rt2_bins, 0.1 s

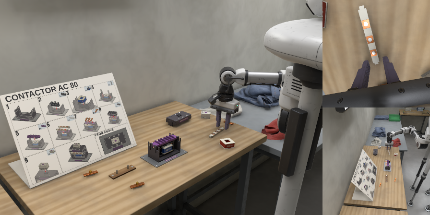R 648 -54 883, 0 0 -100, 92 40 0, 30. Base. Camera -334 789 1465, 82 -44 -37, -47 -88 2

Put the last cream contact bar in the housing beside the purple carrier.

0 128 128 128 128 128 128 186 128 128 128
